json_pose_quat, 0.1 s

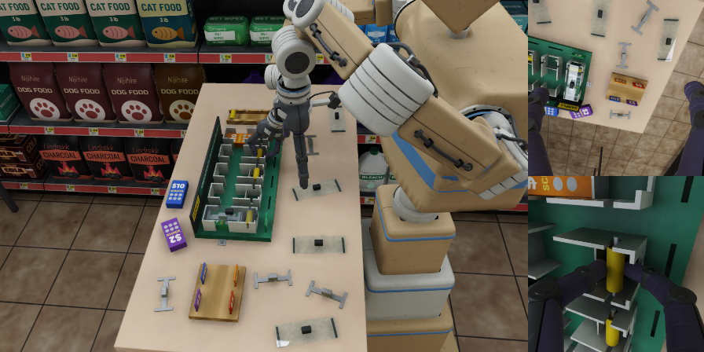R 432 -241 51, 38 -5 -92, -92 12 -38, 12, tips 0 -15 146, 0 14 146. L 342 143 411, 0 0 -100, -18 98 0, 126, tips 0 75 146, 0 -74 147. Base. Camera 376 806 1051, 3 -69 -72, -100 1 -6
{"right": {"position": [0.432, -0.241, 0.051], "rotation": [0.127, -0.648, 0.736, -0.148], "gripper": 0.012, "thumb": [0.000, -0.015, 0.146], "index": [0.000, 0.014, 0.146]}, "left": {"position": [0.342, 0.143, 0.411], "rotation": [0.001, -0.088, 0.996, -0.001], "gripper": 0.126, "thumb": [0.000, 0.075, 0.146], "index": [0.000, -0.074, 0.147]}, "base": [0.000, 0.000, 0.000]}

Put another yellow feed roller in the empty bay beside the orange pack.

{"right": {"position": [0.432, -0.241, 0.052], "gripper": 0.017, "thumb": [0.000, -0.019, 0.146], "index": [0.000, 0.017, 0.146]}}
